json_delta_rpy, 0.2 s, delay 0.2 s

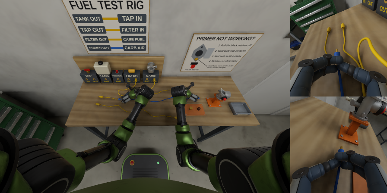R 548 -378 887, -3 -85 -52, -90 -21 39, 0, tips 0 -4 128, 12 1 129, -12 10 132. L 532 173 888, -8 84 -53, 91 -16 -39, 0, tips 0 6 128, 12 0 128, -12 -8 131. Base. Head 0 56. Camera 105 -1 1558, 56 0 -83, 0 -100 0

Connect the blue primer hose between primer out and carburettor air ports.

{"right": {"position": {"x": -0.1, "y": 0.4, "z": 0.0}}, "left": {"middle": {"middle_x": 0.0, "middle_y": 1.0, "middle_z": -0.8}}}
